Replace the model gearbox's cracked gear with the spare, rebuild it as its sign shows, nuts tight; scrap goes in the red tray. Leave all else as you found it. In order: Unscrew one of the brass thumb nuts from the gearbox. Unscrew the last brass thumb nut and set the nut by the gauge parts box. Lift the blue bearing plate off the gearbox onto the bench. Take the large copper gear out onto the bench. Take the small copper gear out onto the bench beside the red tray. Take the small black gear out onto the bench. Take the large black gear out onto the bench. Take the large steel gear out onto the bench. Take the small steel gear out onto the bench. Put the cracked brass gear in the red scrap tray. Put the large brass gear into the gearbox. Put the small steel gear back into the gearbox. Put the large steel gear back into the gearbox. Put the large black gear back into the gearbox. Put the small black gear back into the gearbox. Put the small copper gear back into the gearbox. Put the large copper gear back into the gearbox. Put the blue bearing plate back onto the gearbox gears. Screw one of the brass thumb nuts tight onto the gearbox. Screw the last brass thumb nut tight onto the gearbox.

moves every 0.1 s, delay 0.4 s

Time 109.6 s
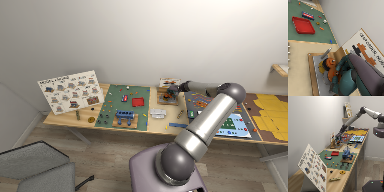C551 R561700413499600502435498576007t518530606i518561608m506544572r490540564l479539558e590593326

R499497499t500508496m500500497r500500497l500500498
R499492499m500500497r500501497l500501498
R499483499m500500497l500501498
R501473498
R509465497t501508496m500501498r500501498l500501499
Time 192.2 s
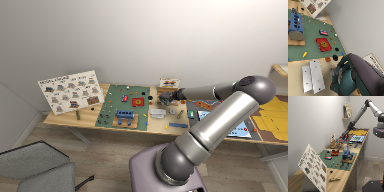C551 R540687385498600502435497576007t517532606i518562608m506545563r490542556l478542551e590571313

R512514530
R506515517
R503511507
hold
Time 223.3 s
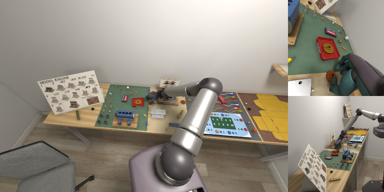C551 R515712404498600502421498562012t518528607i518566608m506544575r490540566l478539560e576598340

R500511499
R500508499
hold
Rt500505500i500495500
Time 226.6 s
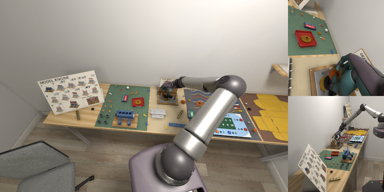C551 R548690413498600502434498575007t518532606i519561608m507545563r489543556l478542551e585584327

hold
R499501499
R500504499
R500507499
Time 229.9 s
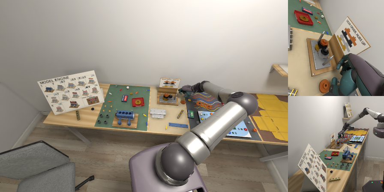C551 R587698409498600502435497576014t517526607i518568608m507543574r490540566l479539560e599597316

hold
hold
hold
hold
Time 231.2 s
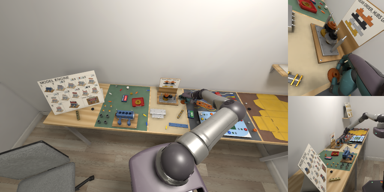C551 R591717407498600501435498576014t517526607i518568608m507543574r490540566l479539560e601613318

R499501499500500500500t500497500i501494500
Rt500500499i500498499
Rt500505497i500497497m500500498r500500498l500500498
Rt501510496i501494496m500500497r500500497
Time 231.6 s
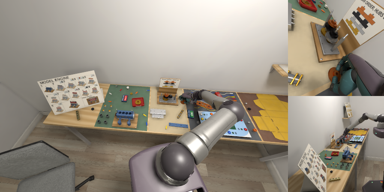C551 R592718408498600502435497576008t517530607i518562608m507543574r490540566l479539560e601615318

Rm500500497r500500497l501500497
Rt501508497i502490496m500500497r500500497
Rm500500497r500500497l501501497
R499498498m500500497r500500497
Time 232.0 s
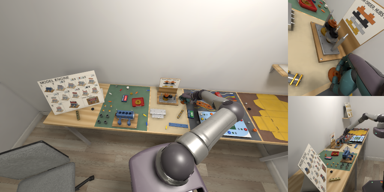C551 R592718408498600502435498576007t517530606i518561607m507543573r490540565l479539559e600615319

R499495498
R500488498m500500497r500501497l500500498
R500478499t500505497i501493496m500500497l500500498
R498465499t500502498i501495497m500500497l500500498
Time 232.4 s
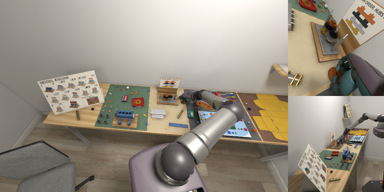C551 R592718408498600502435498576006t518531606i518561608m507543569r490540561l479540555e600615319

R496452500m500501498r500501498l500501499
R488444501t500503498i501494497l500501499
R479440502t500504498i501493497m500501499r500501499l500501499
R465447504t500505497i501492496r499502499l500501499
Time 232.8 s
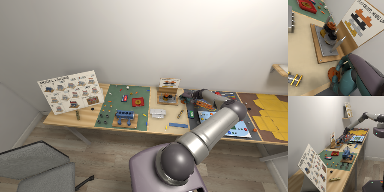C551 R592715407498600502435498576006t518531606i518561608m507543565r490541558l479540553e601613318

R450461507t500506497i501491496
R441476509t500507496i501490495
R439488509t500508496
R446497507
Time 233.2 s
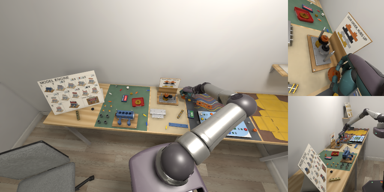C551 R588697408498600502435498576007t518531606i519561608m507545563r490542556l478541551e600599316

R458503505
R472506503
R484504501
hold
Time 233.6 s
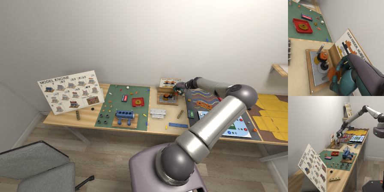C551 R570690411498600501435498576007t518531607i518561608m507545563r489543556l478542551e595589319

R497500499
hold
hold
R500501499
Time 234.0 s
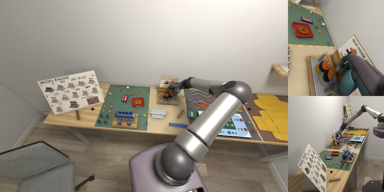C551 R561691413498600501435498576007t518531607i518561608m507545563r489543556l478542551e591587323

R500504500
R500507500
R499510499
R499514499
R499518499
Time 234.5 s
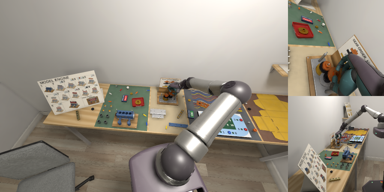C551 R561692413498600502435498576007t518531607i518561608m507545563r489543556l478542551e591588323

R500516499
R499513499t500506497i502492496
R500506499t500502499i501497499
Rt500499500i500501500
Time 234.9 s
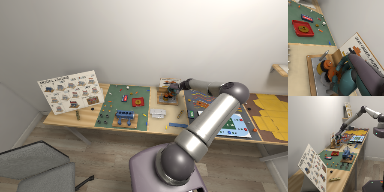C551 R561696413498600502435498576007t518531607i518561608m507545563r489543556l478542551e591590324

R499499499t500496500i499503500
R499499499t500495500i499505500
Rt499494500i499507500m500499505r500498504l501498504
Rm500498507r500499503l500499503
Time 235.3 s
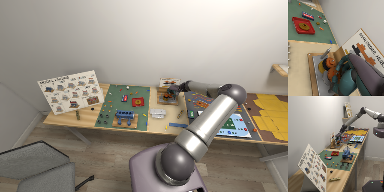C551 R561700413498600502435498576007t518531607i518561608m507545563r489543556l478542551e592594325

Rt499499500i500502500m500499507r500498506l501498505
Rm500500506r500499504l500500503
R500493499t499495500i499505500r500500504l500500503
R500483499r500500502l500500502
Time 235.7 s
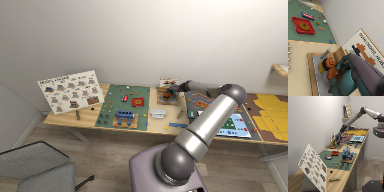C551 R561700413498600502435498576016t518525607i517568608m507544566r490542558l478540553e592594325

R501477490501503500500t499497500m499500501r500500502
R503476475500508500500r500500502l501500501
R505482457500513500500r500500502l501500501
R507489443500517500500
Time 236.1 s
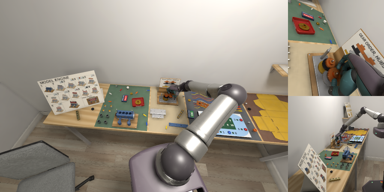C551 R561699413498600502435498576021t517522607i517571608m507543573r490541563l478540557e591593325

R509495434500519500500r500499501
R510498430500521500500l500499501
R510499429500521500500
R509499428500521500500
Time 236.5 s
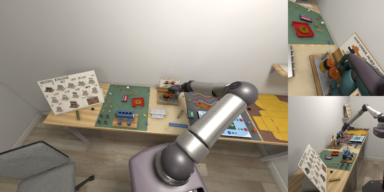C551 R562692405498600502442497582024t516520607i516574608m506543574r490541565l479540559e593585319

R509500428499521500500
R509501428499521500500
R509510432499521500500
R508524439500521500500
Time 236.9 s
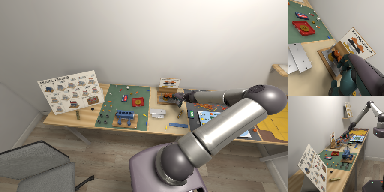C551 R565692384499600503463497593023t516520607i516574608m506543574r490540566l478539560e597575305

R506538451500520500500e527538477
R504549466500519500500e529553491
R502549479499516499500e524557501
R500545489499513499500e518552507
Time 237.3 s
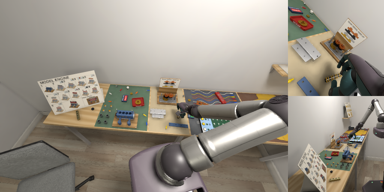C551 R569693361499600503485497599023t516520607i516574608m506543574r490540566l478539560e600570290

R499533494499509499500
hold
R499508499500503500500
hold
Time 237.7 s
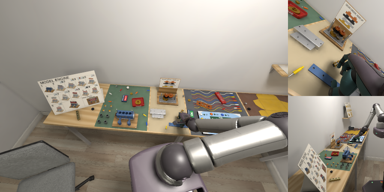C551 R570708351500600503506497600023t516520607i516574608m506543574r490540566l478539560e609584285

hold
hold
hold
hold
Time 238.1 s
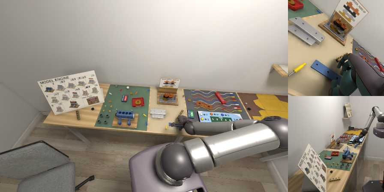C551 R570714350500600502512498599023t516520607i516574608m506543574r490540566l478539560e611594286

hold
R500500500
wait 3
R499505500
R499511500
R499515499
R499515499
R499512499
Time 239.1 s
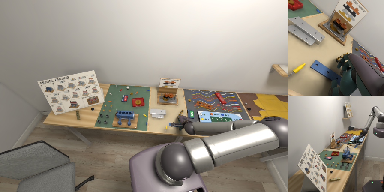C551 R570715350500600502513498599023t516520607i516574608m506543574r490540566l478539560e612594287

R499508499t501505500i501494500
R499504500500501500500
Ri501494500
Rt500502500i500495500
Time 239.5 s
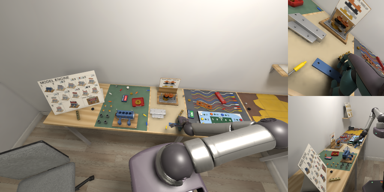C551 R570719350500600503513497599023t516520607i516574608m506543574r490540566l478539560e612598287

Rt500502500i500495500
Rt501502500i501495500
Rt500500499i500498499
Rt500503499i500496498m501501498r500500498l501501498
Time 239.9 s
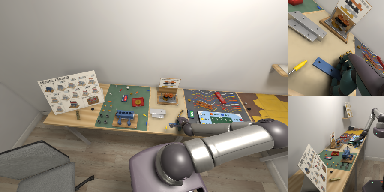C551 R570720350500600502513498599016t517524606i517567608m506543574r490540566l478539560e613600288

Rt500506498i501494497m501500497r500500497
Ri501493497m500500497l501501497
Rt501507498i502491497m500500497r500500497
R499495499m500500497r500500497l501500498
R499486499m500500497r500500497l500500498
R499475499t500507497i501491496m500500497r500500497l500500498
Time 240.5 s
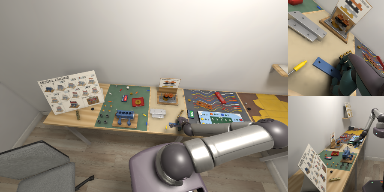C551 R570721350500600502513498599014t517526606i517565608m507544572r490540565l479539558e613601288

R500464500e491462495
R499455502500499500500m500500497r500501497l500501498e486452494
R498446505
R496443514
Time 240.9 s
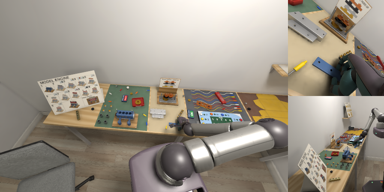C551 R570719350500600502513498599013t518526607i518565608m506543568r490540561l479540555e612599288

R493445526m500501498r500501498l500501498
R489455540500499500500
R487470551e465468539
R485483560m500501500r500502499e469484547
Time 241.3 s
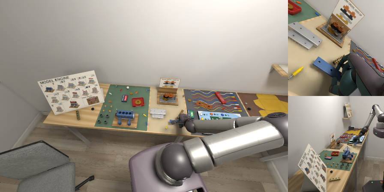C551 R570706351500600502513498599013t518526607i518565608m506543564r490541558l478541553e609585286

R485493564
R484497566
R484498566501499500500
R484498566
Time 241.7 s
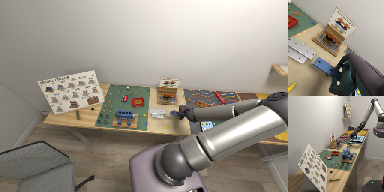C551 R568691361500600502512498599013t518526607i518565608m506544563r490542556l478542551e597567294

R484498565
R484499563500499499500e457504546
R485499558e456505542
R487500549e461507535
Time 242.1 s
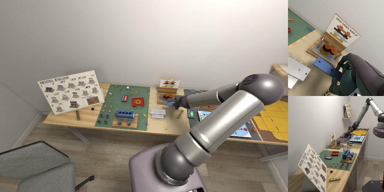C551 R563690382500600502512498599014t518526607i518565608m506545563r490543556l478542551e587566310

R491503537e470509527
R494505524e481510519
R497504513501500500500e491507511
Re497504505
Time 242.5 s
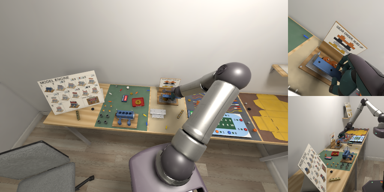C551 R559690403500600502511498599014t518526607i518565608m506545563r490543556l478542551e574567325

hold
hold
hold
hold
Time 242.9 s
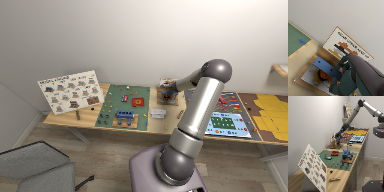C551 R556692413500600502510498599014t518526607i518565608m506545563r490543556l478542551e566569332

hold
R500499498
hold
hold
R500499498
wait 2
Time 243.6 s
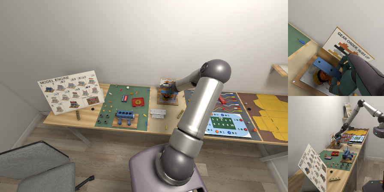C551 R556692413500600502510497599014t518526607i518565608m506545563r490543556l478542551e566570333

R500500498500499500500
R500502498500498500500
R500504498
R500505498
R500505498500499500500
R500505499
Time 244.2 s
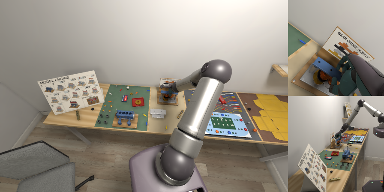C551 R556692413500600502510498599014t518526607i518565608m506545563r490543556l478542551e566570332

R500505499
R500506499
R500506499
R500506499
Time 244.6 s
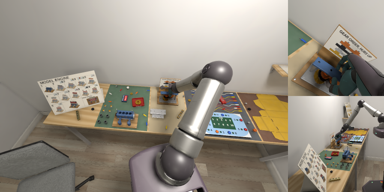C551 R556694413500600502508498600014t518526607i518565608m506545563r490543556l478542551e568571333

R500506499
R500505498
R500504498
hold
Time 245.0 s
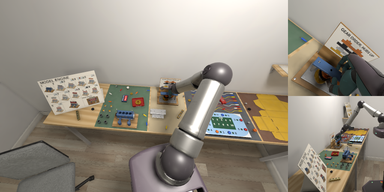C551 R556696413500600502508498600014t518527607i518565608m506545563r490543556l478542551e569573333

hold
R499500499
hold
hold
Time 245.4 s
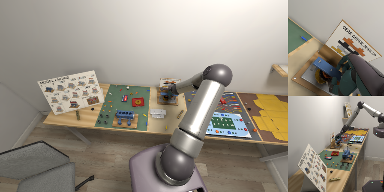C551 R556698413500600502508498600014t518527607i518565608m506545563r490543556l478542551e571575333

Rt500503498i501495498
R499500499500501500500t501500500i500499500
Rt500498500i500502500
R500499499500500500500t499495501i499504500
R500491499t499492500i499509499m500499503r500499502l500499501
R500481497t499495499i499507499m500499506r500496503l501497503
R499475488i500503499m500500506r500499505l501498505
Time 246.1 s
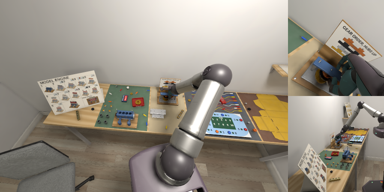C551 R556698413500600502508498600014t518527607i518566608m506545563r490543556l478542551e570575334

R498474478t500501500m500500506r500499504
R497481467t500501500m500499505r500501505l500500502
R497489463m500499504l500500502
R497496470r500500503
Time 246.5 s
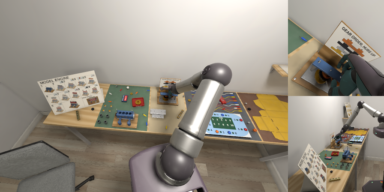C551 R556696413500600502508498600025t517519607i516574608m506544566r490541557l478540552e569573333

Rl500500502
Rm500500501r500499502
Rl501500502
hold
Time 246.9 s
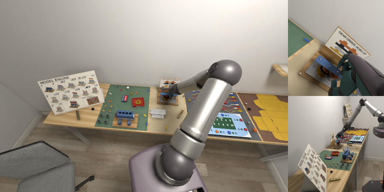C551 R556689405500600502508498600023t517520606i517574607m506543573r490541563l478539556e571566327

hold
Rt500499501i500501502
Rt501495509i500507511m499501512
Rt501485516i502520517m498512533
